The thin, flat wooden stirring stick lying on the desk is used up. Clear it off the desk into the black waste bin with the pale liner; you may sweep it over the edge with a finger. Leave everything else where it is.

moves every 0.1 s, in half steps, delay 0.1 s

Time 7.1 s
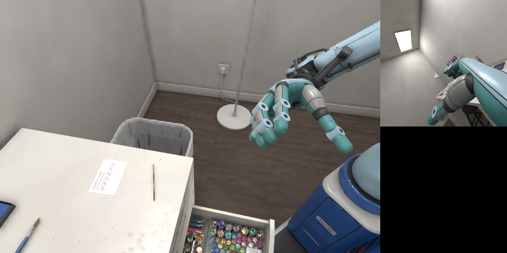C549 R548568309506502400408461494114t518487647i525624648m505625649r485625645l467623622e645508340

hold
Rm500498500
Ri497500500m500477498r500488501l500497501
Ri495500500m500448482r500451492l502474508
Ri494500499m502436454r502430465l507437495
Rm503455450r503442437l509429462
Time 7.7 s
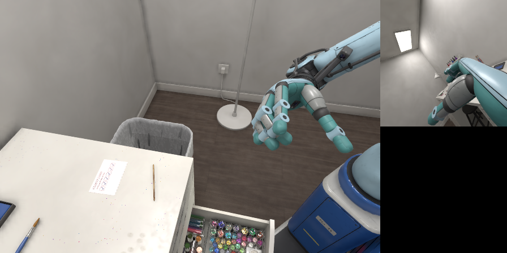C549 R548568309506502400408461494098t518487647i521623648m504583638r485590642l468605629e645508340

Ri498502499m502481465r503473449l506455446
Rl501488458
Rm500499492l500500484
Ri499500500m500500494r500501495l500501493
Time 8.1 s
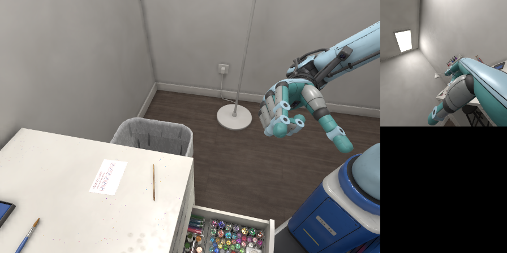C549 R548568309505502400408461494081t518487647i518621649m507552594r488547584l474545576e645508340

R496502501500506500500t500503501i500496500
R487504504499518501500t500507501i500493500
R473508509499534501500t500510501i500491500
R457516513497552500500t500511500i500490500
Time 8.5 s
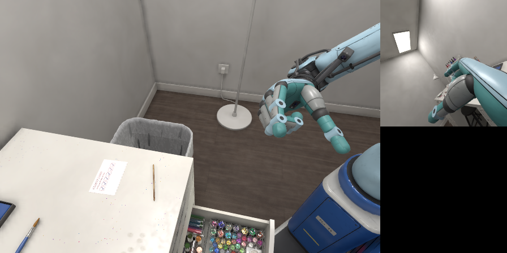C549 R547568309501502400408460498073t518492648i518614649m507552588r488548579l474546571e646508340

R442524520500566497500t500510500i500490500
R430536523506576494500t500510500i500489498
R423546527512578489500t500510500i500490492
R417552527519576485500t500510495i500490486
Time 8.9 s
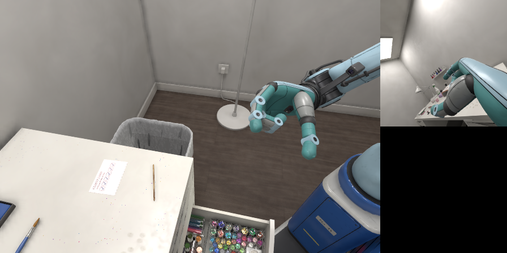C549 R538571312473502404411460524055t518504648i518602649m507552588r488548579l474546571e651509338

R415558527526568478500t500511488i501491483
R413562525532562472500t500510484i501491489
R415568524537554467500t500507487i501491495
R413570522545546463500t501506491i501490499
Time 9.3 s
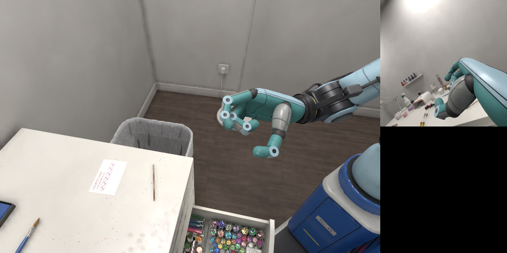C549 R522581318438519424424464553031t519520634i519587630m507552588r488548579l474546571e656509338

R413572520549536458500t502508495i501494499
R413572520553526454500t502510498i501495500
R413574517556514452500t501508499i501496500
R415576515557504450500
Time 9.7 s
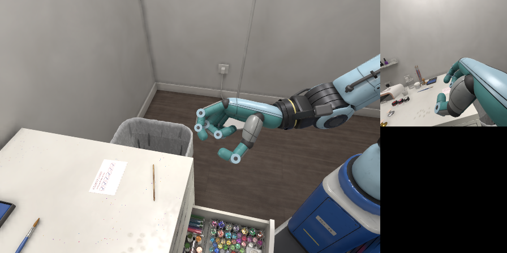C549 R508594322433549445427465558017t520530628i521579630m507552588r488548579l474546571e651508340

R416576514559494449500t500501500i500498500
R419578511559484449500t500501500
R422578508560472450500t500502500
R425578506559462452500t500499500i500499500
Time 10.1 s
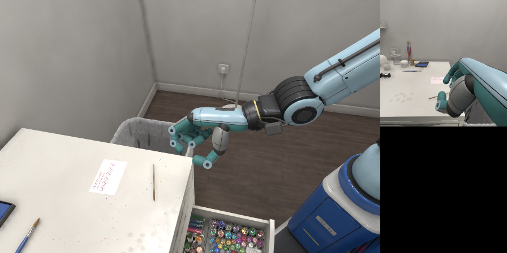C549 R496608325452580464416470546013t521533628i521576630m507552588r488548579l474546571e638507339

R438566507552462459500t500502499i500496498m500500499r500500498l501500499e402528497
R455550508539468471500t500501500i500499500m500501500r500500499l501500500e442548500
R472534505526474481500i500499499e472554499
R480526502519478488500t500501501i500501501m500500501r500500501
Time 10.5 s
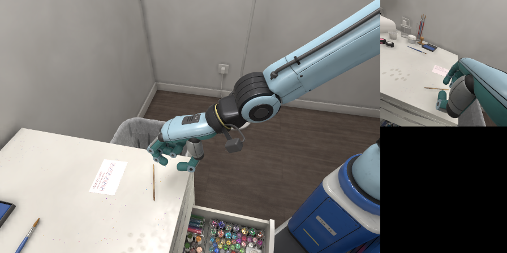C549 R487618327476595480404481522011t521535628i521575629m507552588r488548578l475546571e622510339

R483524500514480489500t500501500i500501500
R483522500514480489500
R480524500517480489500
R473536498523470483500
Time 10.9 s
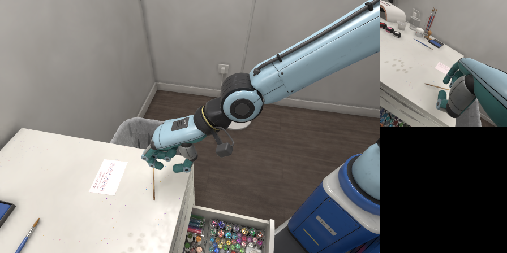C549 R485622327484598486402485511010t521536628i521576629m507552588r488548579l475546571e618516339

R468548498527464479500
R463558497523466481500
R466558497516476485500
R473548498509486489500
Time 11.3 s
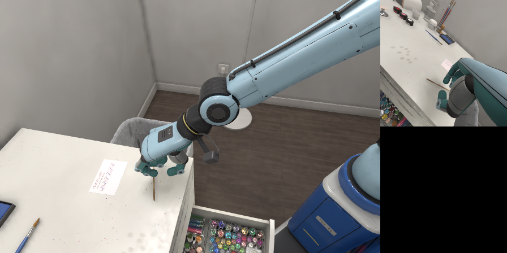C549 R480630327496600498400496491010t521536628i521576629m507552588r488548579l475546571e608519338

R482536498
R489520500
hold
hold
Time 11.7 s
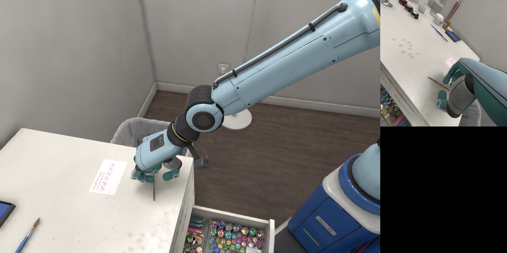C549 R478635327500600500401500487010t521536628i521576629m507552588r488548579l475546571e601522338

R500502500
hold
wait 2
R496502499
R493504498
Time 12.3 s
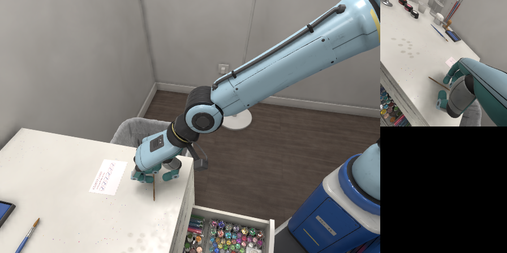C549 R477636327500600500401500487010t521536628i521576629m507552588r488548579l475546571e600522338

R490506498
R490508498
R490508498
R490508498
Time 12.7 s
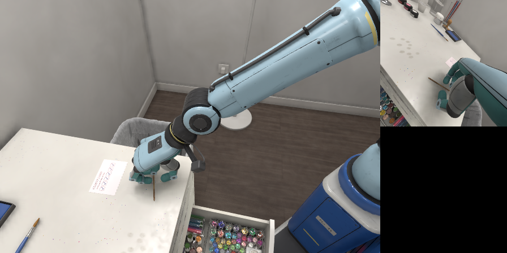C549 R476637327500600500401500487010t521536628i521576629m507552588r488548579l475546571e599523338

R490510498
R490510498
R490512498
R492512500
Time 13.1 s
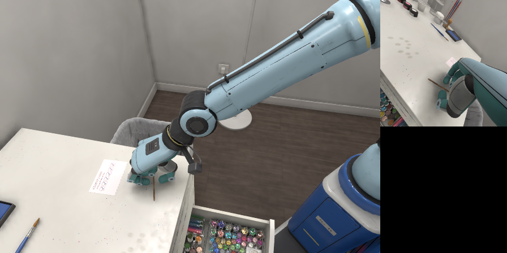C549 R474638327500600500401500487010t521536628i521576629m507552588r488548579l475546571e597524338

R493512498
R493512498
R493512498
R493512498
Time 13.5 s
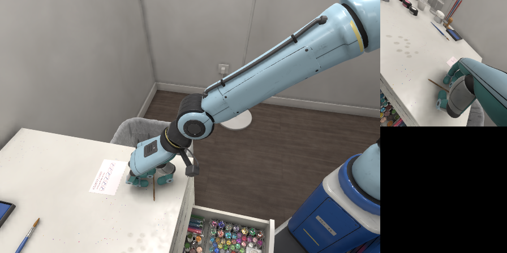C549 R473640327500600500401500487010t521536628i521576629m507552588r488548579l475546571e595525338

R493514498
R503500500i499501501
Rt500500501i499502502
hold
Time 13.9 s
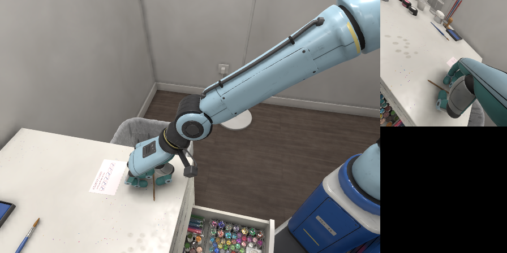C549 R473640326500600500401500487009t520536627i521575628m507552588r488548579l475546571e594526338

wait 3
R501504501
Rt500502500i500499501
Rt500505500i500495500
hold
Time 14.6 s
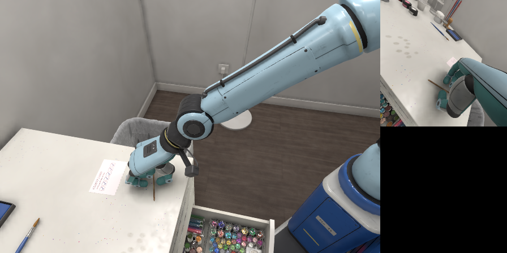C549 R473640327499600500401499487009t520537628i521576630m507552588r488548579l475546571e595525338

Ri500495500
Ri500495500
Rt500501500
Rt500502500i500496501
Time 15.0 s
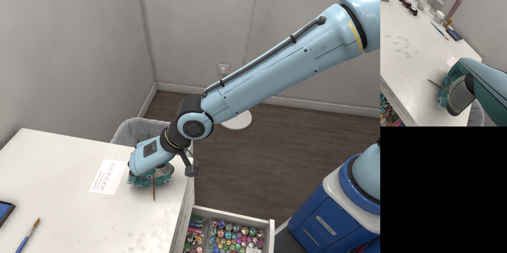C549 R473640327499600500401499487002t521541628i522569629m507551588r488548579l475546571e595525338

Rt500504500i500496501
Rt500504500i500496501
Rt500504500i501495500
Rt500504500
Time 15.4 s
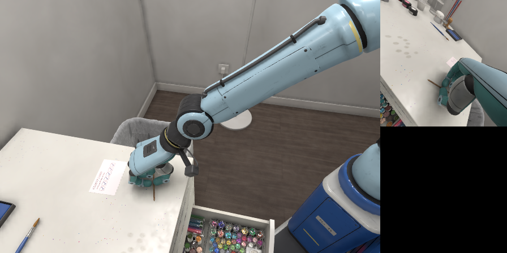C549 R473640327499600500401499487000t521544628i522566630m507551588r488548579l475546571e595525338

Rt500504500i500497500
Rt500504500
R503496500t500501498i500498499r500500499
R501488501t501503497i501496498m500500497r500500497l500501498
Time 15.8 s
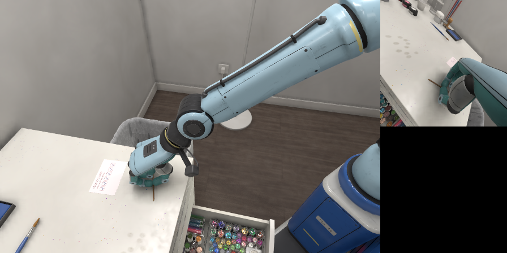C549 R473640327499600500401499487000t520547629i522563630m507551588r488548579l475546571e595525338

R500476500t501505496i501494496m500500496r500500496l501500497
R500462500i501495497m500500496l501500497
R500452500t501506497i501495497m500500496r500500496l501501497
R500450500m500500496l501500497
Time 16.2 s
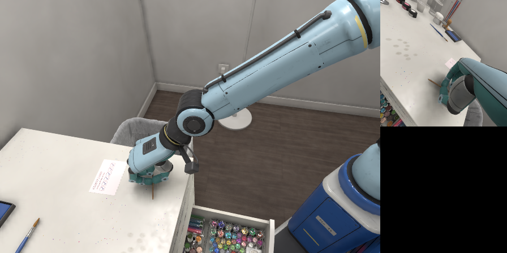C549 R473636327500600500401500487000t521547627i523562629m507552584r488548575l475546568e596524338

R500462500m500500496r500500497l500500497
Rm500500496r500501497l500500497
hold
Ri501494497m500500497r500501497l500501497
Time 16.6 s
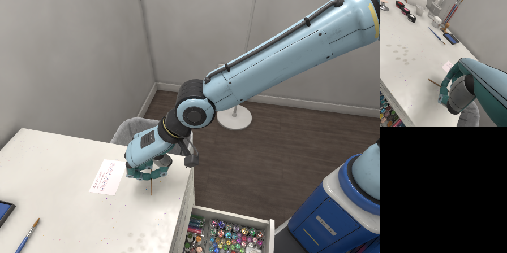C549 R473631327500600500401500487000t521547627i523562629m508552579r489548571l475547564e599522338

hold
Rt500505498m500501498r499501497l500501498
hold
Re494490500
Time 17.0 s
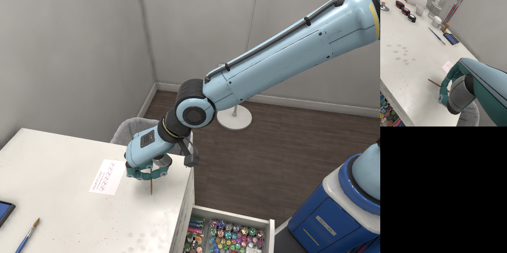C549 R473631327500600500401500487000t521547628i522562630m508552576r488549568l474548561e599522338

Rm500501499r500502499l500501499e489480500
Re483472500
R500498500e483470500
Re483472500
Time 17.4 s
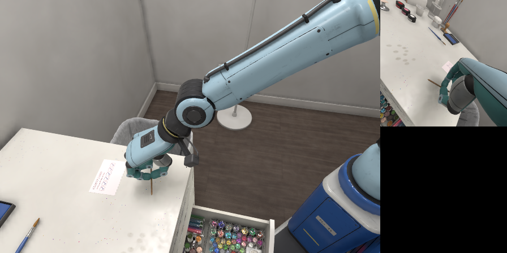C549 R473631327500600500401500487000t520547628i522562630m508553575r488551567l474549560e597520338

Re483474500
hold
Re486478500
hold
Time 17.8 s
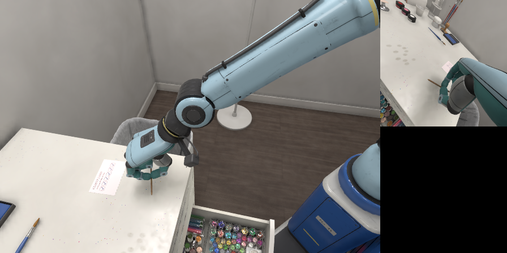C549 R473631327500600500401500487000t520547628i522562630m508553575r488551567l474549560e595516338

Re486480500
hold
hold
Re492490500
